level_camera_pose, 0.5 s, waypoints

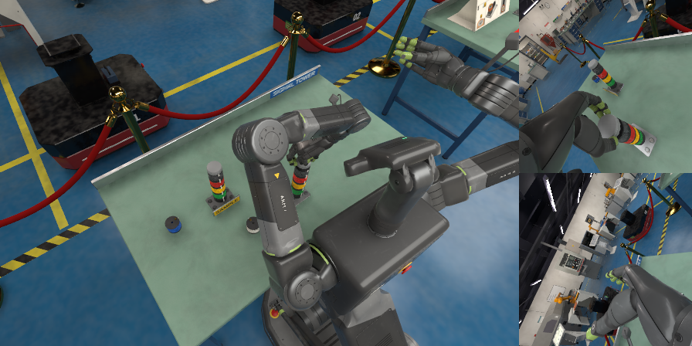R 360 408 646, -93 -7 36, 33 27 91, 96, tips 15 -12 123, 21 106 124, 4 106 125, -13 107 122, -28 104 102. L 149 738 551, 0 100 0, 99 0 13, 42, tips 16 -17 124, 24 -73 125, 6 -75 125, -10 -43 56, -22 -42 51. Base. Camera 970, 1 83 56, 100 -1 0
R590602412407493536533527591096t500500500i500500500m500500500r500500500l500500500 L537684388500600500599500513042t500500500i500500500m500500500r500500500l500500500 B500500500

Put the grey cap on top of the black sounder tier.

L537686388500600500599500513027t502474494i499513497m500512497l500500501
